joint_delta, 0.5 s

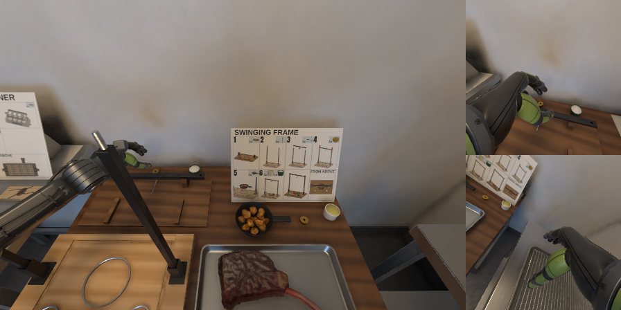R joints 73 139 -86 114 116 -45 -29, 180 -579 1031, 0 0 -100, 100 -9 0, 96, tips 15 -12 123, 21 106 124, 4 106 125, -13 107 122, -28 104 102. L joints 33 60 -41 106 24 -44 93, 580 300 970, 47 -43 -77, -83 -52 -21, 44, tips 15 -17 124, 23 -76 125, 7 -77 125, -10 -41 66, -21 -39 60. Torso joints 457. Base. Head 0 43. Camera 103 -1 1431, 73 0 -68, 0 -100 0

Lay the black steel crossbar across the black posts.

Rt500500500i500500500m500500500r500500500 L638428372334653488197499t500500500r500500499l500500500 B500500500
